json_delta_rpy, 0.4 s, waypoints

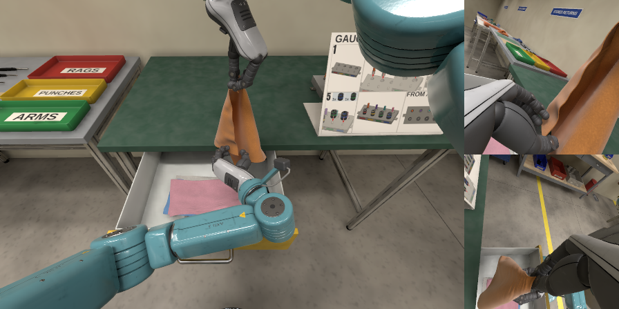R 535 -7 1109, 20 22 -96, -65 -70 -29, 0, tips 14 45 124, 22 52 126, 4 45 122. L 521 -6 917, 93 -16 -32, -17 -99 0, 28, tips 15 -25 125, 21 -68 125, 4 -68 125. Base. Head 0 49. Camera 166 0 1310, 66 0 -75, 0 -100 0

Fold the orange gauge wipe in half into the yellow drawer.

{"right": {"position": {"x": 0.0, "y": -0.1, "z": 0.1}, "thumb": {"thumb_x": 4.3, "thumb_y": 28.4, "thumb_z": -14.6}, "index": {"index_x": -2.7, "index_y": -23.0, "index_z": -11.0}, "middle": {"middle_x": 0.3, "middle_y": -3.6, "middle_z": -2.0}}, "left": {"position": {"x": -0.3, "y": -0.3, "z": 0.2}, "thumb": {"thumb_x": 0.1, "thumb_y": 0.4, "thumb_z": 0.1}, "index": {"index_x": 0.0, "index_y": -0.2, "index_z": 0.1}, "middle": {"middle_x": 0.0, "middle_y": 0.2, "middle_z": 0.1}}}
